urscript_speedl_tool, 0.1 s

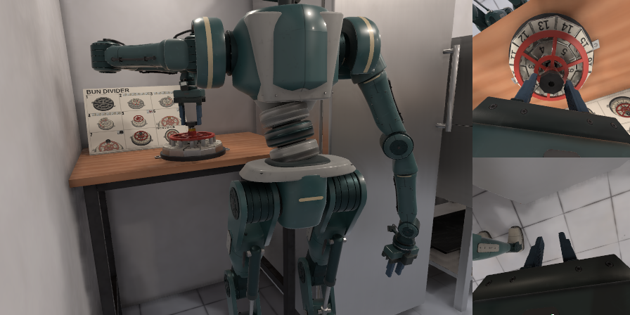R 548 689 1036, -7 97 23, 96 0 27, 30. L -177 127 1203, 0 100 0, -96 0 28, 54. Base. Camera 1131, -1 22 98, 100 4 0

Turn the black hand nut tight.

speedl(in_tool([0.000, 0.000, 0.000, 0.00, 0.00, 0.00]), a=5) # right
rq_move(185) # right
speedl(in_tool([-0.004, -0.002, 0.001, 0.00, 0.01, -0.52]), a=5) # left
rq_move(129) # left
set_base([0.000, 0.000, 0.00])
